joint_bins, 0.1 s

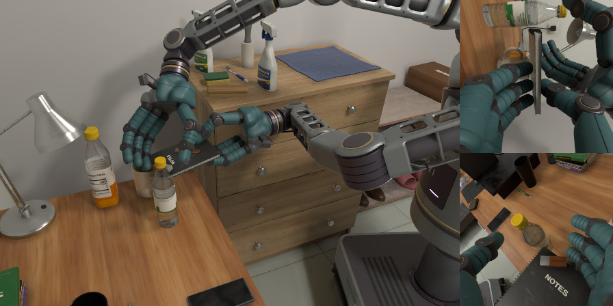R joints 1 71 -8 46 45 64 10, 964 33 193, 14 78 -61, 85 -41 -33, 129, tips 0 -80 232, 37 77 234, 0 77 234, -37 77 234. L joints 11 110 58 85 -15 -108 101, 865 -109 140, 92 39 -5, 7 -3 100, 6, tips 0 17 231, 37 -18 234, 0 -17 234, -37 -17 234. Torso joints 31. Camera 793 871 767, -2 -83 -56, -100 3 -1

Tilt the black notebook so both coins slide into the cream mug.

128 128 128 128 128 128 128 164 128 128 128 128 128 128 128 128 128 128 128 128 128 127 129 129 129 128 127 0 128 128 128 128 128 128 128 128 128 128 128 128 128
